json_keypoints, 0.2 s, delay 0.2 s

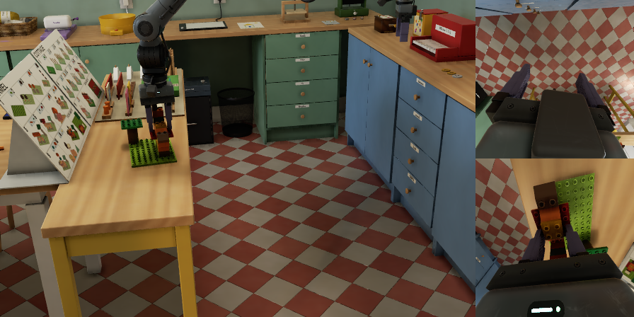R -281 -579 847, 1 0 -100, -94 -34 -1, 42. L 495 168 945, 0 0 -100, 0 -100 0, 94. Base. Camera 154 -2036 1389, -13 91 -40, 99 13 -4
{"right": {"points": [-281.7, -579.2, 966.6, -251.7, -568.0, 846.8, -310.3, -589.2, 846.4]}, "left": {"points": [494.8, 168.7, 1065.2, 494.8, 111.5, 945.3, 494.8, 225.5, 945.1]}, "base": [0.0, 0.0, 0.000]}

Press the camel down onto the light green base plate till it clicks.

{"right": {"points": [-280.4, -578.4, 961.6, -251.2, -567.6, 841.6, -309.8, -588.7, 841.6]}, "left": {"points": [494.8, 170.5, 1065.7, 494.8, 113.5, 945.7, 494.8, 227.5, 945.7]}, "base": [-0.1, -0.1, 0.000]}
